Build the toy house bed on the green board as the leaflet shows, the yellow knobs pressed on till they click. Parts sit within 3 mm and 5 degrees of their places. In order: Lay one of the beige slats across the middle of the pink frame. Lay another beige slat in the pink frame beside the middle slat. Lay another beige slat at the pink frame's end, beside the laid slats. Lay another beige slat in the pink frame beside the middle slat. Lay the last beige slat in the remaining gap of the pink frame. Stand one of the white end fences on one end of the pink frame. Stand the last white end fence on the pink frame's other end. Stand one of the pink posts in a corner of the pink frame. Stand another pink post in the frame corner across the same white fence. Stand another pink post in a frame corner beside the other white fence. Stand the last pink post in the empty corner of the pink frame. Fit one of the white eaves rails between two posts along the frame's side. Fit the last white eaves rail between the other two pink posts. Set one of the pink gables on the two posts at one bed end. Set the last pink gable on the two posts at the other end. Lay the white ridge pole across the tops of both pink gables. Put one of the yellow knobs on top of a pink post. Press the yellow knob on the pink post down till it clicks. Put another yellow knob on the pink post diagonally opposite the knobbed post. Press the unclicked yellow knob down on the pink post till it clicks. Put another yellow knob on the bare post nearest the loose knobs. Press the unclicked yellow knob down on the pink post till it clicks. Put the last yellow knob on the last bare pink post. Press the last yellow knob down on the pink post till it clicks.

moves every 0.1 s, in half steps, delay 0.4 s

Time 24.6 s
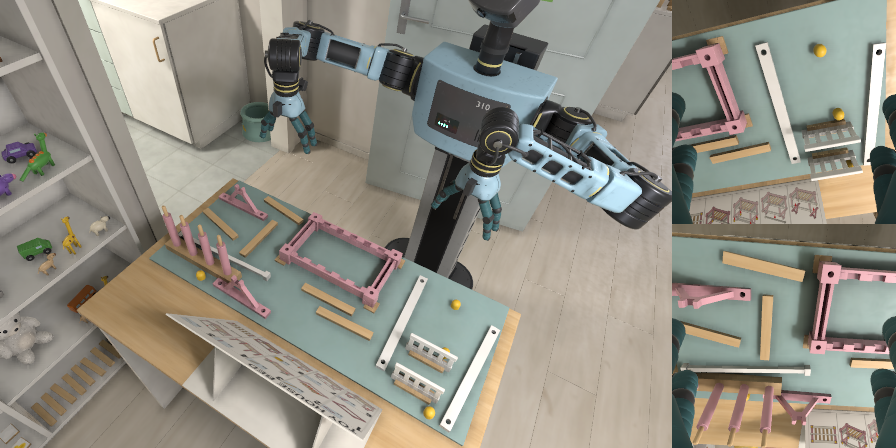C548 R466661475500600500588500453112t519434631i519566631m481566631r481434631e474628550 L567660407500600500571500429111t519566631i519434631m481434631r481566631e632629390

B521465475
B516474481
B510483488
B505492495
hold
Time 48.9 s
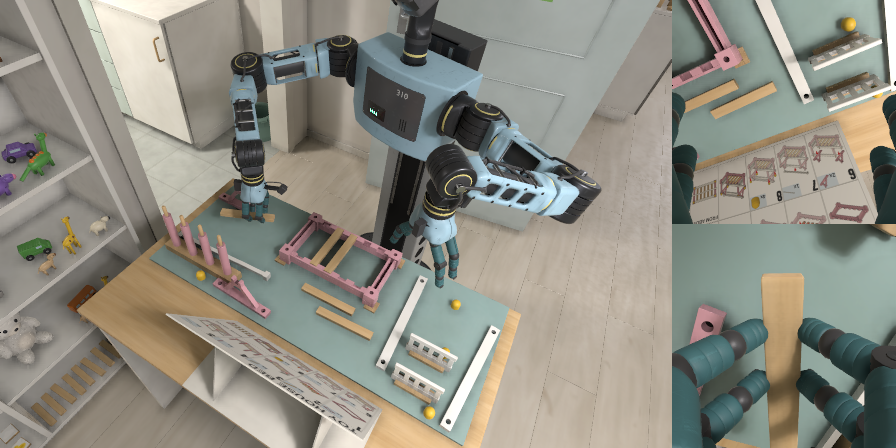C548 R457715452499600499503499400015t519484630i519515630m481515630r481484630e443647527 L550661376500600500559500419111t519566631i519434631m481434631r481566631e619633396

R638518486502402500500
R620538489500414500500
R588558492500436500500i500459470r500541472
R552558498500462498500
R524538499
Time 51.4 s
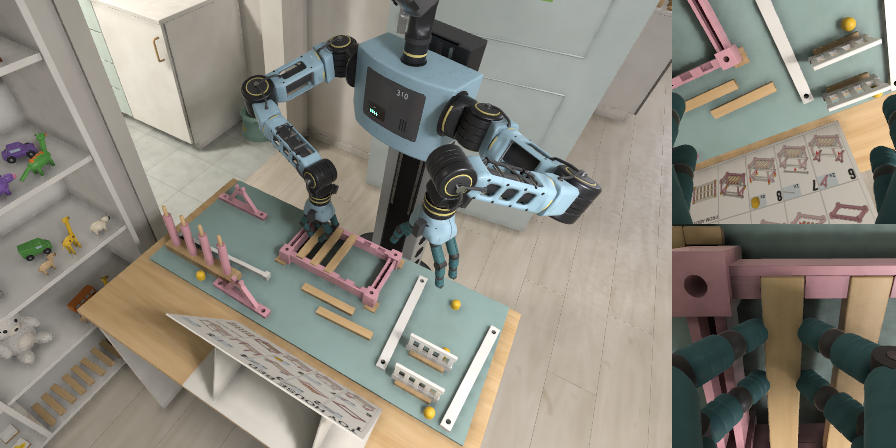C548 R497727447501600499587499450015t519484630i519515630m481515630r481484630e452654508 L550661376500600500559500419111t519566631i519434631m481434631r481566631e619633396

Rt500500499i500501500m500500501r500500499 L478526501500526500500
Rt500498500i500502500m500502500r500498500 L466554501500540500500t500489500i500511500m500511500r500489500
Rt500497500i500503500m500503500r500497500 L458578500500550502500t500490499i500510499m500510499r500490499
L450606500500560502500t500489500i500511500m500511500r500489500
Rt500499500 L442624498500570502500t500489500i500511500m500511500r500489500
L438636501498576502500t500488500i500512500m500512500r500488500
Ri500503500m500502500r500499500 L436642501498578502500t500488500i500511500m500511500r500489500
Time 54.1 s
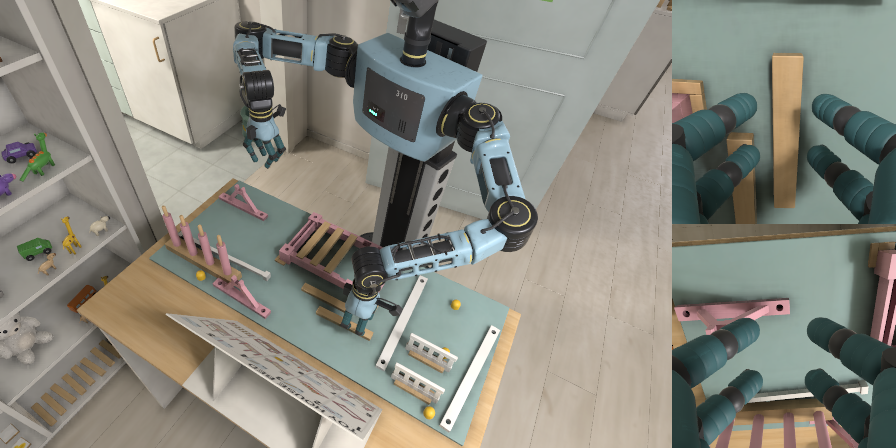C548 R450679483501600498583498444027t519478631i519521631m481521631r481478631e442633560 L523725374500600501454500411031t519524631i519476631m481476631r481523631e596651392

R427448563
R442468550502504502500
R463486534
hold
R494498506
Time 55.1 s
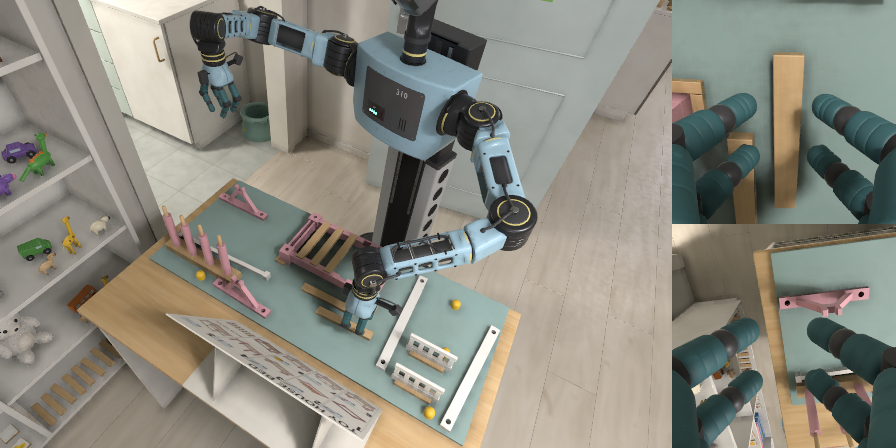C548 R425661503500600499580500440027t519478631i519521631m481521631r481478631e447632572 L524725375500600501454500411031t519524631i519476631m481476631r481523631e596651392

R504498502 L502498500
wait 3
L502522500498500500500
L500542498
L500552498
L500544498
L500532502
L502520500
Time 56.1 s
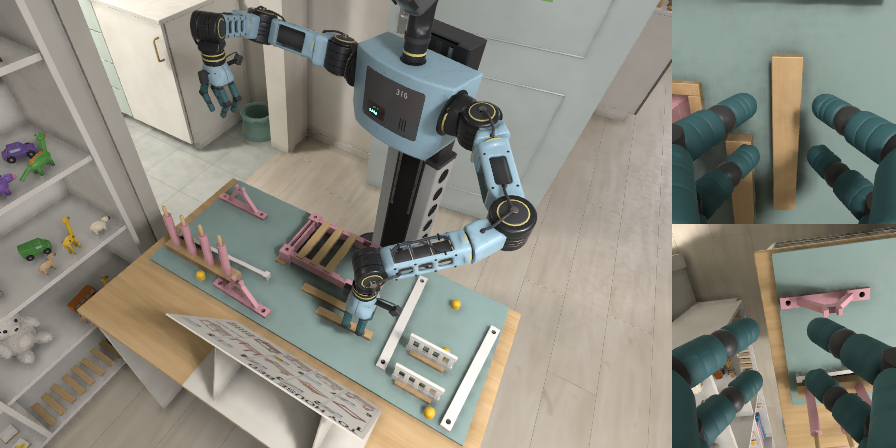C548 R426661503500600500580500440027t519478631i519521631m481521631r481478631e447632572 L524728374500600500454500411031t519524631i519476631m481476631r481523631e595652392

L502510502
hold
hold
hold
Lt500495500i500505500m500505500r500495500
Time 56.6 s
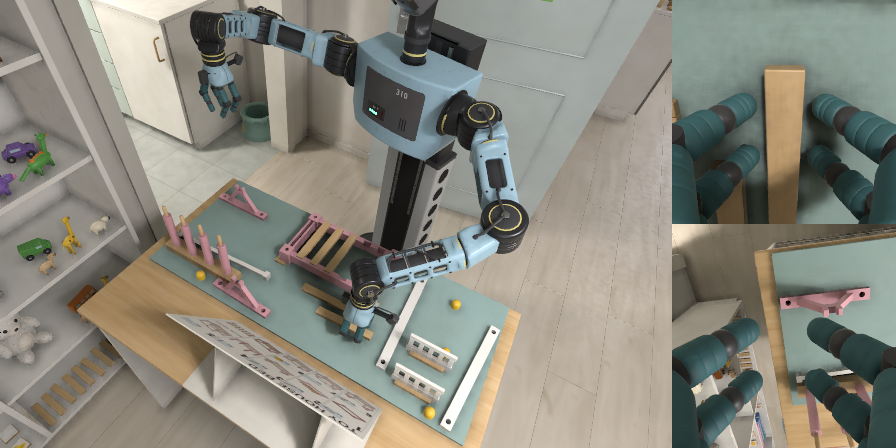C548 R426661503500600499580500440027t519478631i519521631m481521631r481478631e447632572 L523734374500600500454500411031t519524631i519476631m481476631r481524631e594655393

hold
Lt500495500
Lt500495500i500505500m500505500r500494500
Lt500495500i500506500m500505500r500493499
hold
Lt500501500m500499500r500493499
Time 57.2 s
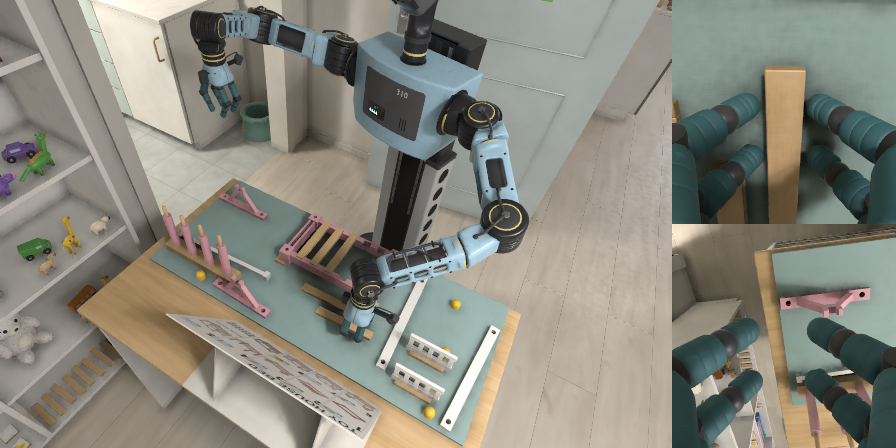C548 R426661503500600500580500440027t519478631i519521631m481521631r481478631e447632572 L523734374500600500454499411024t519519631i519479631m481480631r481523632e594655393

Lt500493498i500510497m500509497r500491497
Lt500484493i500523490m500522490r500479491
Lt500480491i500528486m500528486r500475487
L502486502500498500500t500483492m500526487r500476489
L502458510500492500500t500484493i500526487r500477489
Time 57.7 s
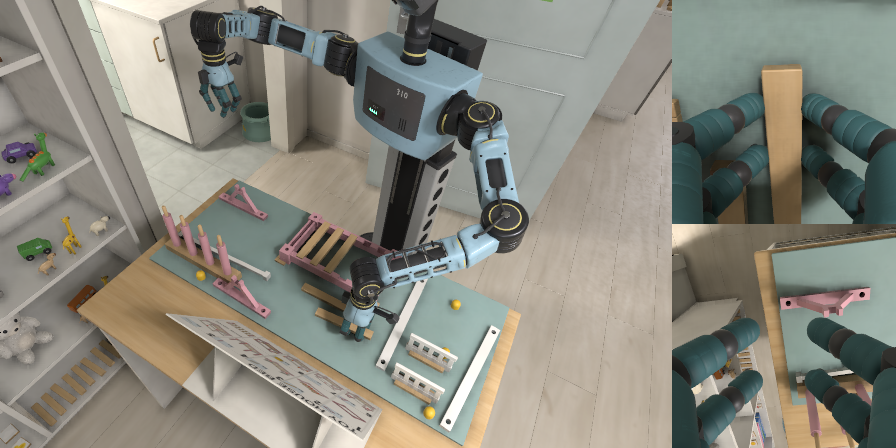C548 R426661503500600499580500440027t519478631i519521631m481521631r481478631e447632572 L523734374500600500454500411019t519517631i519482631m481483631r481518631e594655393

L503428534500474500500i500527487m500526487
L507410570498448500500r500477489
L510412604500424500500e532472497
L513426622500410500500e522474497
L513444630502402500500e514486499
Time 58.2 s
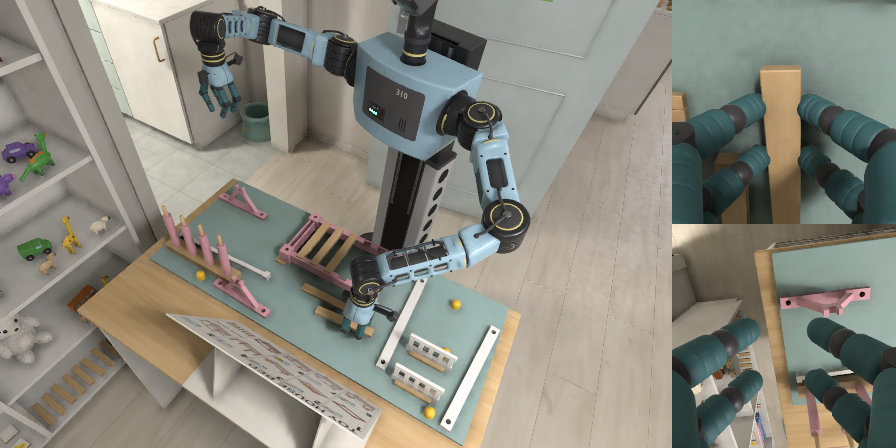C548 R425661502500600500580500440027t519478631i519521631m481521631r481478631e447632572 L523729376500600500458500409016t519515630i519483631m481484631r481516630e595653392

L513458630502400500500e504496500
L514470632502400500500e494506500
L514480634502400500500e484508499
L514494634502400500500
L514512634502400500500
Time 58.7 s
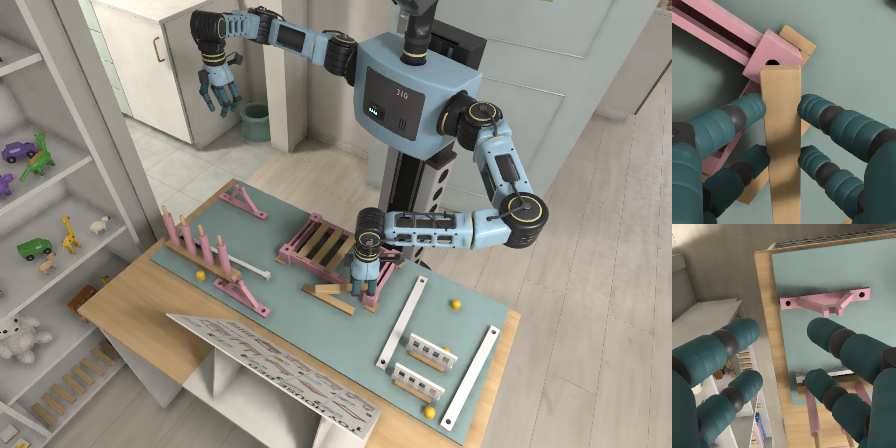C548 R425661503500600500580500440027t519478631i519521631m481521631r481478631e447632572 L525714401500600499524499403015t519515630i519483631m481484631r481516630e601649392

L513534616502412500500
L510558586502434502500
L508560552502460502500
hold
L504518510
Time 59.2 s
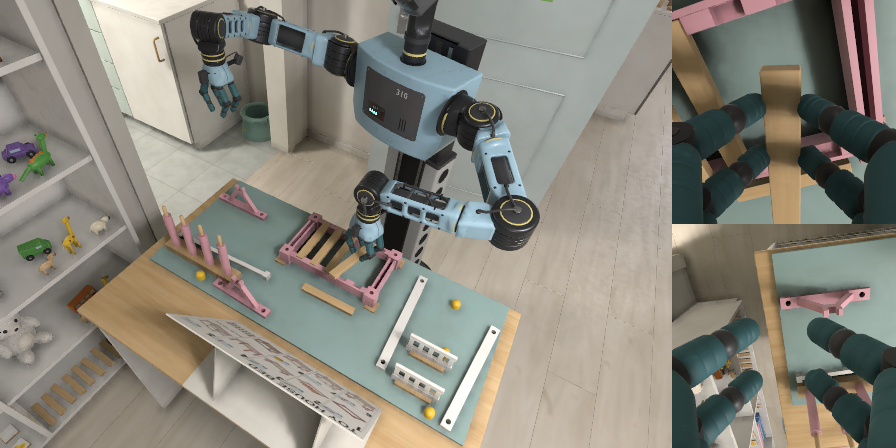C548 R425661503500600500580500440027t519478631i519521631m481521631r481478631e447632572 L527716427500600498580499440015t519515630i519483631m481484631r481516630e595653392

hold
hold
Li500528486m500527486
L502500500
L504502498502506502500
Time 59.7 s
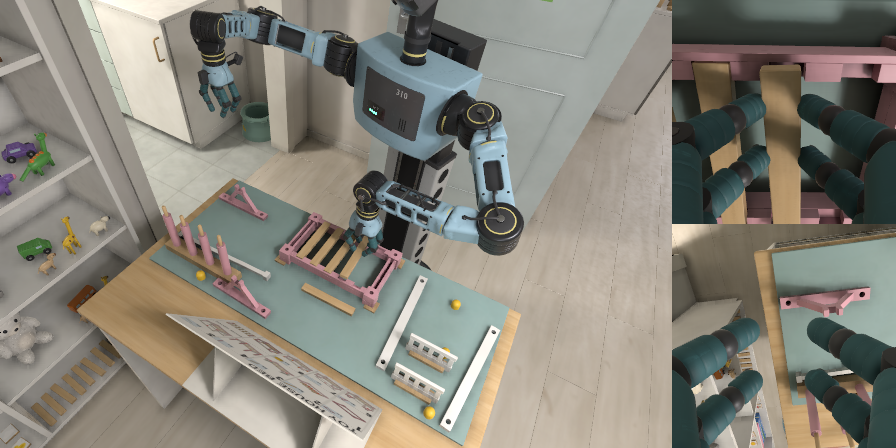C548 R426661503500600500580500440027t519478631i519521631m481521631r481478631e447632572 L528723432500600499587500450015t519515630i519483631m481484631r481516630e593658393

L504506496504510502500
L504510496502510502500
L504512498
L502510502
L502508502
hold
L502504498
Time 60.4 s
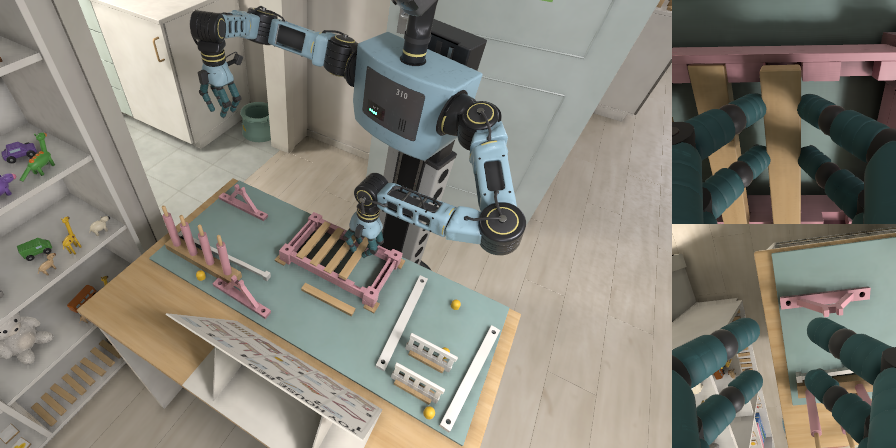C548 R426661503500600500580500440027t519478631i519521631m481521631r481478631e447632572 L528724431499600501584501446015t519515630i519483631m481484631r481516630e594658393

L502506498
L502510500
L502510502
hold
hold
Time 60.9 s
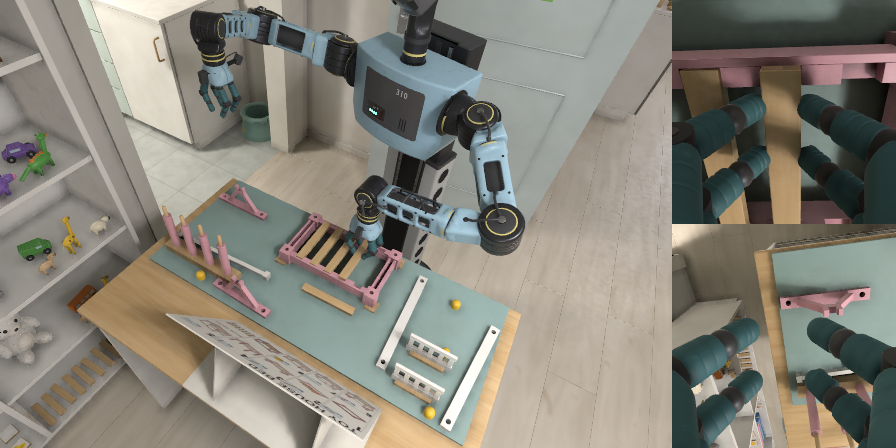C548 R425661503500600500580500440027t519478631i519521631m481521631r481478631e447632572 L528725431499600501584501446015t519515630i519483631m481484631r481516630e594658394

hold
Lt500487495i500522490m500521490r500482493
Lt500496498i500508497m500507497r500494498
Lt500501500i500499500m500499500r500501500
Lt500503500i500497500m500497500r500503500
Lt500504500i500496500m500496500r500504500
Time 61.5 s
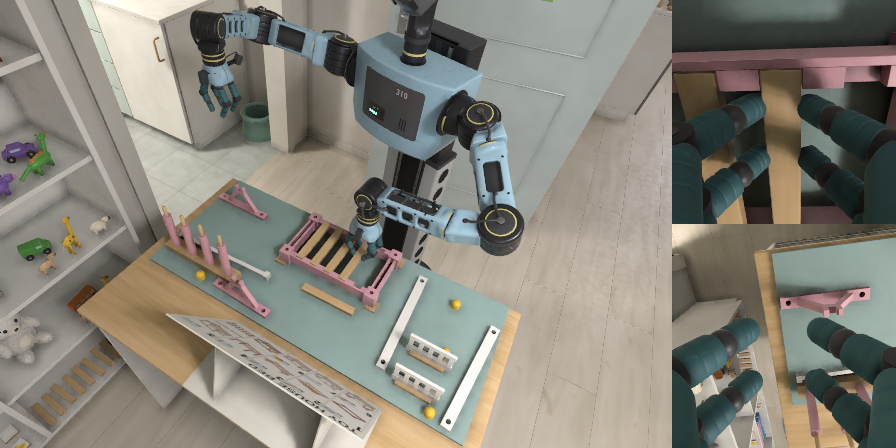C548 R425661503500600500580500440027t519478631i519521631m481521631r481478631e447632572 L528727431499600501584501446015t519515630i519483631m481484631r481516630e594659394

hold
Lr500501500
Lt500502500m500498500r500501500
L502494500
L500468496500506500500
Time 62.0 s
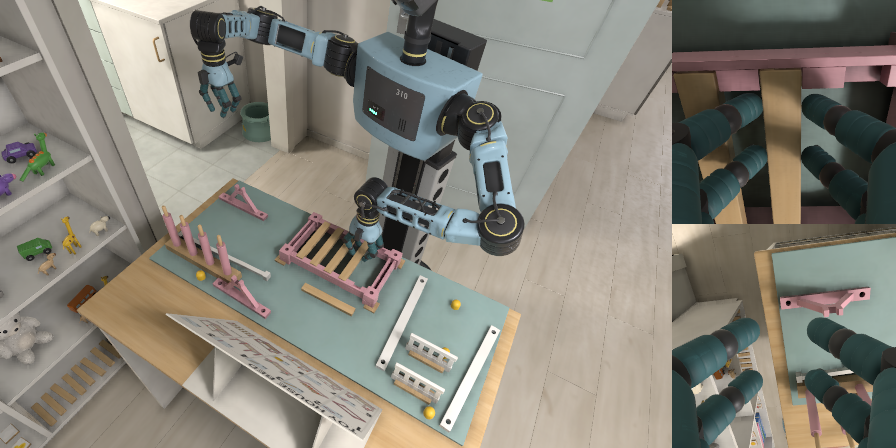C548 R425661503500600500580500440027t519478631i519521631m481521631r481478631e447632572 L528727431499600501584501446025t519519630i519478631m481480631r481521631e594659394

L495440486500516500500t500501500
L483424467500540500500
L470424443500566500500
L459440428500586500500e488458491
L455458420500596500500
L455476418498598500500
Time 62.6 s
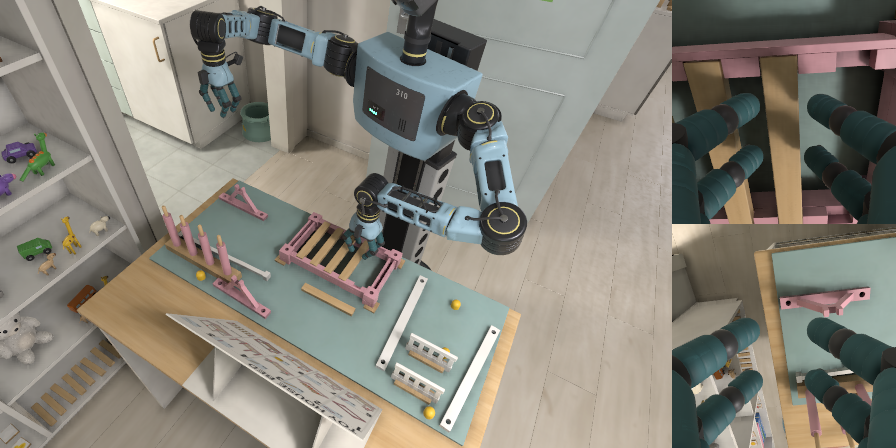C548 R425661503500600500580500440027t519478631i519521631m481521631r481478631e447632572 L527719429499600501579501439027t519521631i519478631m481478631r481521631e594656393

L454488416498600500500
L455498418498600500500
L455508418498600500500
L457528418498598502500
L459548422498594502500
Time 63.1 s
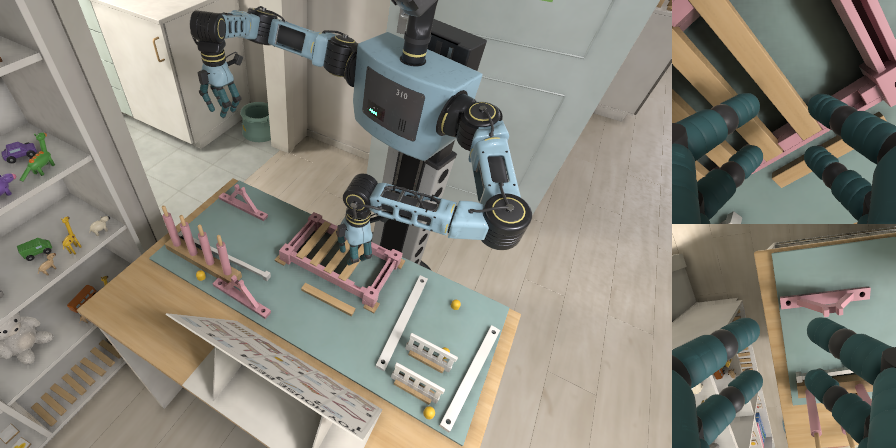C548 R425661503500600500580500440027t519478631i519521631m481521631r481478631e447632572 L518711413500600501526501403027t519522631i519478631m481478631r481521631e591649392

L469570439498574502500e464518507
L480578461496548502500
L491560480496524502500
L498536494
L502514500
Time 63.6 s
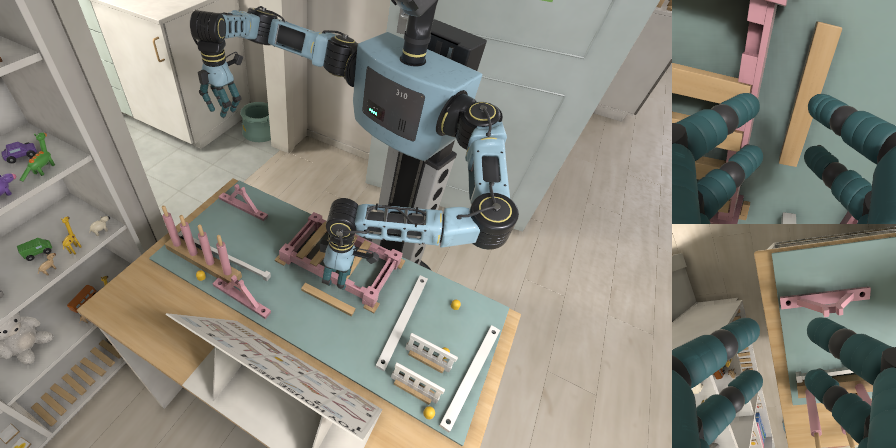C548 R425661503500600500580500440027t519478631i519521631m481521631r481478631e447632572 L508719396501600502457502410027t519522631i519478631m481478631r481521631e584651392

hold
hold
hold
L502516498
L500530496
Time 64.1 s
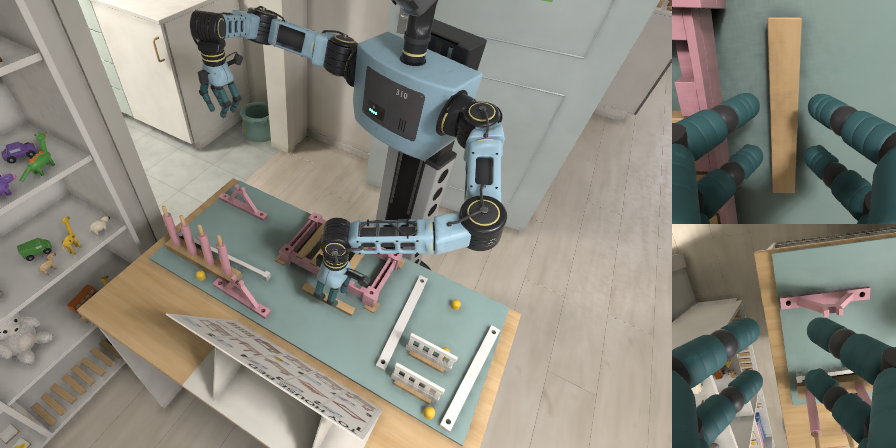C548 R426661503500600500580500440027t519478631i519521631m481521631r481478631e447632572 L507725394500600500451500413027t519522631i519478631m481478631r481521631e582653393

L500542496
L500540500
L502530500
L502516500
L500506494
L496502490
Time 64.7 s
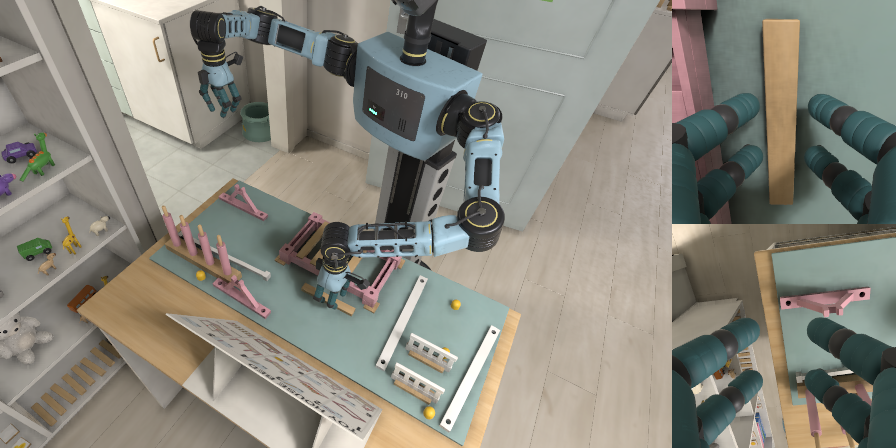C548 R425661503500600500580500440027t519478631i519521631m481521631r481478631e447632572 L507730394500600500451500413027t519522631i519478631m481478631r481521631e581656394

L493500486
L493500486
L498500492
L504502502
L506506506
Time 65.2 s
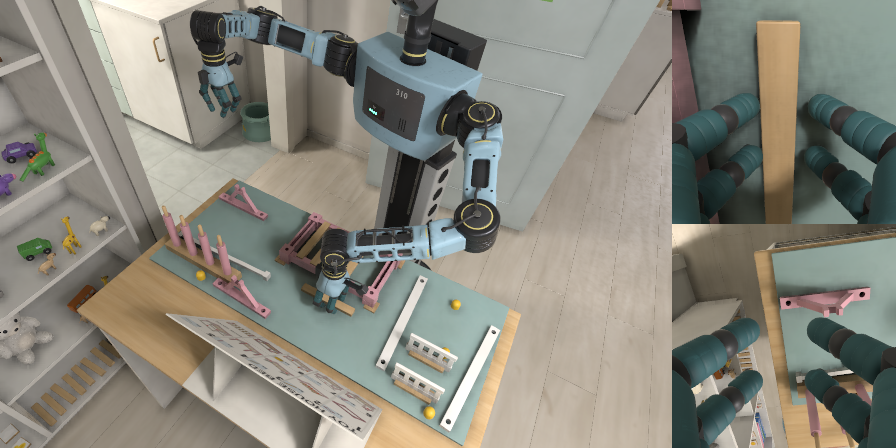C548 R426661503500600500580500440027t519478631i519521631m481521631r481478631e447632572 L507733392500600500451500413027t519522631i519478631m481478631r481521631e580657394

L506508506
hold
hold
hold
Lt500496500i500505500m500504500r500496500
